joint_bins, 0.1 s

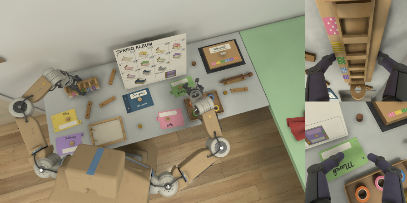R joints 99 52 -84 86 -66 -18 -151, 598 -380 96, 64 1 -77, 1 -100 -1, 50, tips 0 -34 146, 0 33 147. L joints 112 38 -117 75 -65 24 -22, 506 314 20, 11 -21 -97, 89 46 0, 75, tips 0 47 146, 0 -44 146. Torso joints 387. Base. Camera 170 -186 1264, 24 3 -97, 15 -99 1

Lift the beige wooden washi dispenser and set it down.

128 128 128 128 128 128 128 103 128 128 128 128 128 128 129 128 128 128 127 128 128 118 128 128 128 128 128 128 128 128 128 128
